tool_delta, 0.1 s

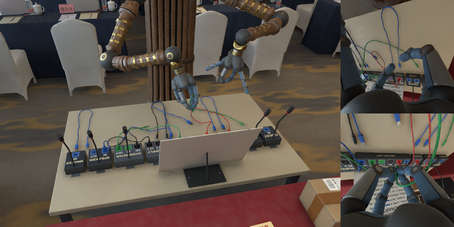R 111 785 1120, 34 87 -35, 83 -46 -33, 6, tips 0 -13 177, 12 -1 177, 1 13 178, -14 0 178. L 329 776 1354, -23 97 -5, 68 19 71, 24, tips 0 21 163, 146 0 157, 0 -22 163, -146 0 157. Base. Camera 965, 0 60 80, 100 0 0

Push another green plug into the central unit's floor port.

R466497525516491505494t500517489i476501483m499475482r525500483 L489505504495497516501t500500500i500500500m500500500 B500500500
